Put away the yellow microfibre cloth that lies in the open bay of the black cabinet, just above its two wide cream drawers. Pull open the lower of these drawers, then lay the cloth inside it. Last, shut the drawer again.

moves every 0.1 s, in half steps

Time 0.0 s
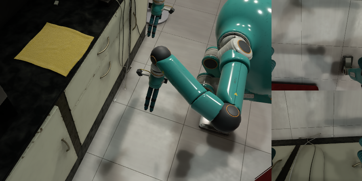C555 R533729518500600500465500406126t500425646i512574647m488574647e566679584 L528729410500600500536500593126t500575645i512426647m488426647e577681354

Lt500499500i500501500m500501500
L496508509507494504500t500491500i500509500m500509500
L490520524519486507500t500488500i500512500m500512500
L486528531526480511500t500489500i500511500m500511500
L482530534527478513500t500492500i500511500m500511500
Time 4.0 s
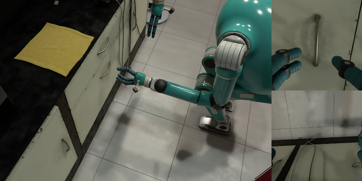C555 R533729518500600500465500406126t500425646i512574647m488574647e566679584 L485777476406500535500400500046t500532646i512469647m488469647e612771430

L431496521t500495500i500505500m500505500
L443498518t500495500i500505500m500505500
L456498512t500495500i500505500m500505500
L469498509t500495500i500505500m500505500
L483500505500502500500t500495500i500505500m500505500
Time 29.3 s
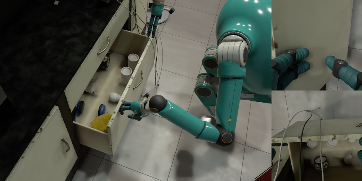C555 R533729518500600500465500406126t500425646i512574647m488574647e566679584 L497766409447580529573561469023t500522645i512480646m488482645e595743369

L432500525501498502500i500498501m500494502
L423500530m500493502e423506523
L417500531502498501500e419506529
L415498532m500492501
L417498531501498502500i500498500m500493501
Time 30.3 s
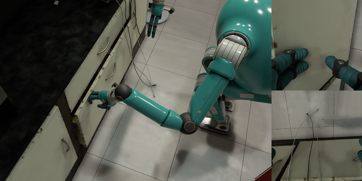C555 R533729518500600500465500406126t500425646i512574647m488574647e566679584 L460766422443577528572563472026t500522645i512478647m488479646e561742382

L468498513501500502500
L475498509i500501500m500493502
L487500506m500498501
Lm500504499
Lm500505499
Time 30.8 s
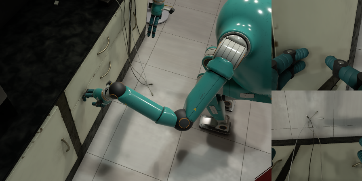C555 R533729518500600500465500406126t500425646i512574647m488574647e566679584 L455766424442577529571564472028t500522645i512479647m488475648e557741385

hold
hold
L517500493499500496500t500505500i500494500m500496500
L536502486498500494500t500514500i500486500m500487500
L549502480498500492500t500519500i500481500m500481500
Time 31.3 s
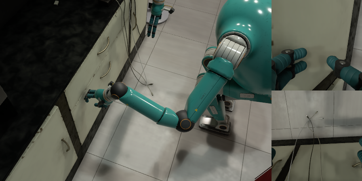C555 R533729518500600500465500406126t500425646i512574647m488574647e566679584 L458766423444578528573562472036t500527645i512474647m488475647e559741383

L552502479497500490500
L554502479497500488500
L554502479495500489500e531500479
L549502482497500490500
L541502484498500492500
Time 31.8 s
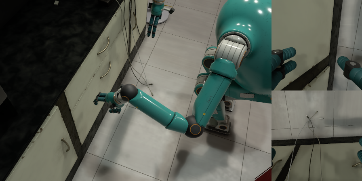C555 R533729518500600500465500406126t500425646i512574647m488574647e566679584 L473767418451583526578555470065t500541645i512460647m488460647e568741377

L523502492
L508502498499500498500
hold
L500500500
hold
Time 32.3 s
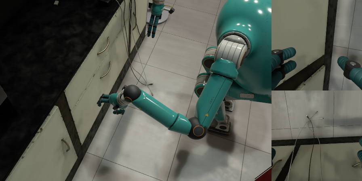C555 R533729518500600500465500406126t500425646i512574647m488574647e566679584 L476767416453585525579553470065t500542645i512460647m488460647e570741376

hold
hold
hold
hold
hold
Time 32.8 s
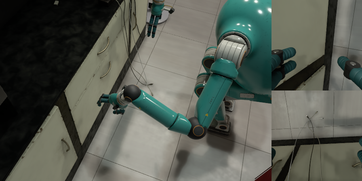C555 R533729518500600500465500406126t500425646i512574647m488574647e566679584 L476767417453585525579553470065t500542645i512460647m488460647e569741376

done
